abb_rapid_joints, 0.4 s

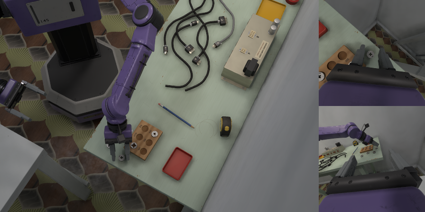R joints 129 84 42 134 97 -6 0, 502 -151 145, 67 74 -7, 73 -67 -14, 94. L joints 108 19 59 67 77 50 28, 738 96 42, 61 -13 -78, -22 -98 -1, 41. Torso joints 586. Camera 1107 116 1368, -36 12 -92, 28 96 1
T_ROB_R: MoveAbsJ [128.6,84.1,42.4,134.0,96.9,-6.0,0.3], vmax, fine, tool0;
T_ROB_R: g_MoveTo 94.0;
T_ROB_L: MoveAbsJ [108.2,18.6,59.4,66.9,77.5,50.2,28.1], vmax, fine, tool0;
T_ROB_L: g_MoveTo 40.9;
Set_torso [586.1];

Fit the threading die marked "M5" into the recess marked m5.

T_ROB_R: MoveAbsJ [128.6,84.1,42.4,134.0,97.0,-6.0,0.3], vmax, fine, tool0;
T_ROB_L: MoveAbsJ [106.8,18.8,59.3,66.7,76.8,48.4,29.4], vmax, fine, tool0;
